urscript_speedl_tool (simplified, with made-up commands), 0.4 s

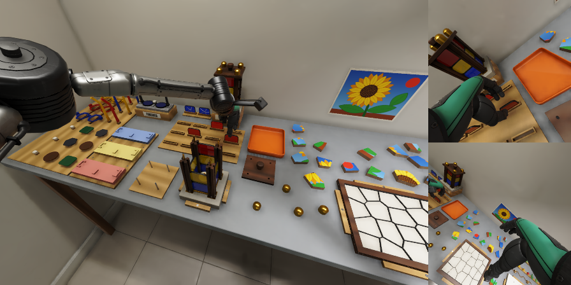R 409 42 188, 0 100 1, 16 -1 99, 96, tips 15 -12 123, 21 106 124, 4 106 125, -13 107 122, -28 104 102. L 54 392 485, 0 100 0, -28 0 -96, 27, tips 15 -26 125, 24 -68 125, 6 -68 125, -10 -40 66, -21 -39 59. Base. Head 9 33. Camera 460, -2 68 73, 100 3 0

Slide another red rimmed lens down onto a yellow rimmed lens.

right: speedl(in_tool([0.000, 0.000, 0.000, 0.00, 0.00, 0.00]), a=5)
right: rq_move(0)
right: set_thumb([0.000, 0.000, 0.000])
right: set_index([0.000, 0.000, 0.000])
right: set_middle([0.000, 0.000, 0.000])
right: set_ring([0.000, 0.000, 0.000])
right: set_little([0.000, 0.000, 0.000])
left: speedl(in_tool([0.003, -0.001, 0.054, -0.01, -0.02, 0.02]), a=5)
left: rq_move(221)
left: set_thumb([0.000, -0.020, 0.000])
left: set_index([0.000, 0.019, 0.000])
left: set_middle([0.000, 0.018, 0.000])
left: set_ring([0.000, 0.000, 0.000])
left: set_little([0.000, 0.000, 0.000])
set_base([0.000, 0.000, 0.000])
set_head([0.00, 0.00])
